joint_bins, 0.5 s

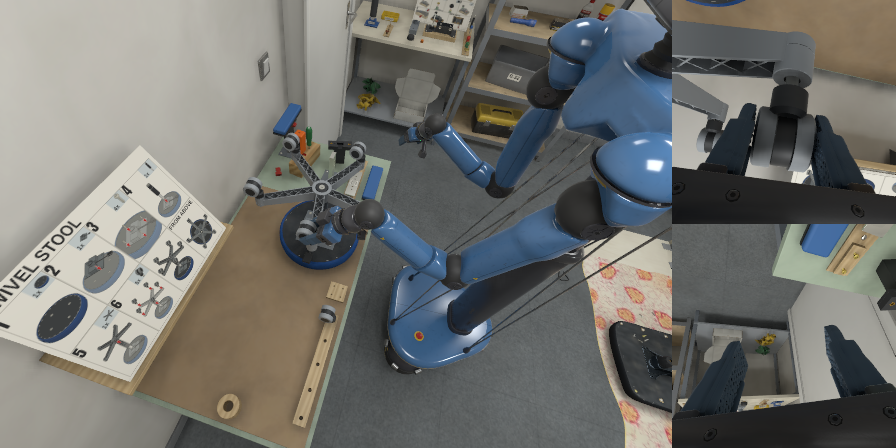R joints 23 -13 130 -23 -91 37, 366 -430 263, 23 -52 -82, 91 41 0, 72. L joints -2 15 112 0 -82 0, 643 194 359, 71 -3 -70, 4 100 -1, 50. Torso joints 750. Base. Camera 508 678 1129, 7 -57 -82, -97 -22 7

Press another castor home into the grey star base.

126 130 126 127 127 129 195 129 126 110 129 140 128 110 128 128 128 128
